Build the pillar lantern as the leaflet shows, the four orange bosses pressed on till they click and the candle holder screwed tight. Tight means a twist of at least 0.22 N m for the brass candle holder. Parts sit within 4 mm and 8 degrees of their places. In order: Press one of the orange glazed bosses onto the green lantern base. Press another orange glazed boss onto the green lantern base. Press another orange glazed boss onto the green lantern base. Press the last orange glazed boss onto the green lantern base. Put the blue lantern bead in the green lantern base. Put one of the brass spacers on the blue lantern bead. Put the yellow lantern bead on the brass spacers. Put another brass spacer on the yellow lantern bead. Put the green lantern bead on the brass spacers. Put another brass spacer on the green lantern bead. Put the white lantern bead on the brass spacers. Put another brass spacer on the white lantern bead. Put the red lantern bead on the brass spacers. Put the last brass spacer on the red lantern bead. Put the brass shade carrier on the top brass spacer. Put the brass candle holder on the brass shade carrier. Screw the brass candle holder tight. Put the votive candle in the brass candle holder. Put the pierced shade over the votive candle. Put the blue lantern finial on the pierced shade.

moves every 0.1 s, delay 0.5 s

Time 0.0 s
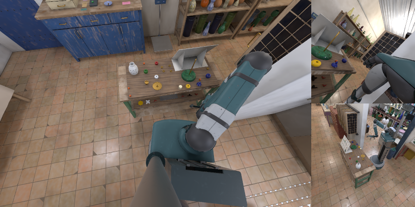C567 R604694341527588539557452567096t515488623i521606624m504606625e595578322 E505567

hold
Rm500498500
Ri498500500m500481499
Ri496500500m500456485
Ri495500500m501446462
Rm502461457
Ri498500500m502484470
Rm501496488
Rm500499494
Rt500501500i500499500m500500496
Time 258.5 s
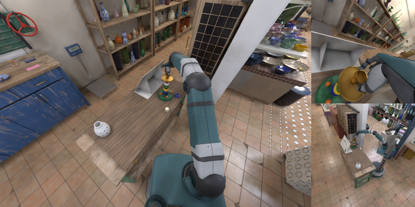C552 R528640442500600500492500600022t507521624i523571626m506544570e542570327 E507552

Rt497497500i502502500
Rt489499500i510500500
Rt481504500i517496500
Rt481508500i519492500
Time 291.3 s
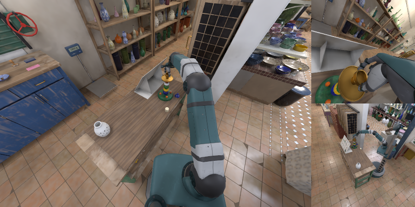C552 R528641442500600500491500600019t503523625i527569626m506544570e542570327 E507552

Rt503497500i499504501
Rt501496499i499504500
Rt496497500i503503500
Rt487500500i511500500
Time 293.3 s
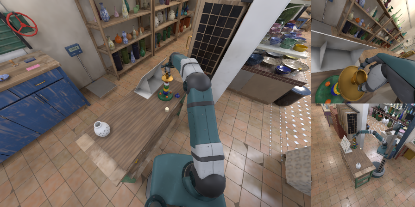C552 R528641442500600500491500600020t503522625i527570626m506544570e542570327 E507552

Rt501496500i499505500
Rt499496500i501504500
Rt491498500i508501500
Rt483502500i516497500
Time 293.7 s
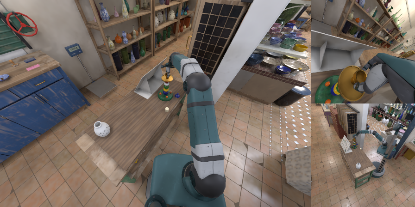C552 R528641442500600500491500600024t516520625i515572625m506544570e542570327 E507552

Rt480507500i519492500
Rt486509500i514491500
Rt496511499i504490499
Rt505513499i496489498
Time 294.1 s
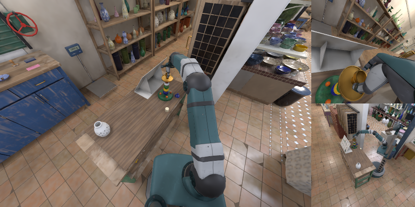C552 R528641442500600500491500600029t516517625i515577626m506544570e542570327 E507552

Rt509513499i493488497
Rt510509500i493491498
Rt511508500i493492498
Rt512507500i492492498
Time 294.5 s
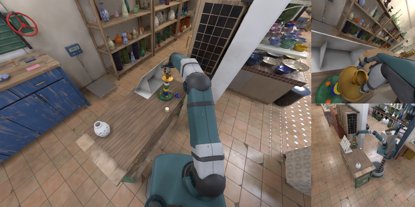C552 R528641442500600500492500600019t495523625i536569626m506544570e542570327 E507552

Rt512508499i491492497
Rt513509498i490492497
Rt514510498i490491497
Rt514511497i491490497
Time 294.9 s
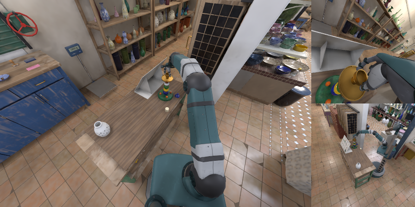C552 R528641442500600500492500600014t497526624i533566625m506544570e542570327 E507552

Rt512513497i492489497
Rt510514497
Rt504500499i497501500
Rt501497499i499504500
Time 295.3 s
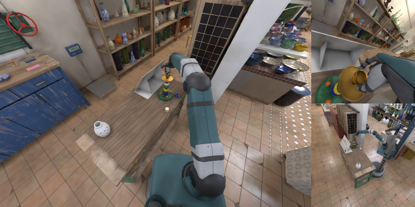C552 R528641442500600500491500600021t505521625i525571626m506544570e542570327 E507552

Rt500496500
Rt494497500i505502500
Rt486501500i514499500
Rt480506500i519494500
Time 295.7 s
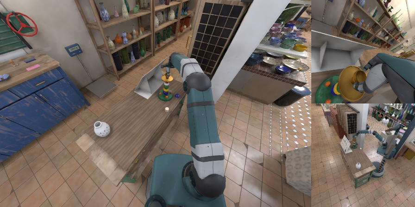C552 R528641442500600500491500600025t517519625i514573625m506544570e542570327 E507552

Rt482509500i517492500
Rt492510500i508491500
Rt502512500i498489499
Rt509513500i493487498
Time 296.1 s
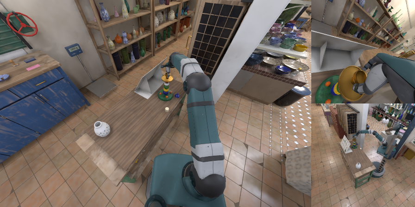C552 R528641442500600500491500600030t514516624i517577625m506544570e542570327 E507552

Rt511509500i493490498
hold
Rt511507499i493492497
Rt512507499i492492497
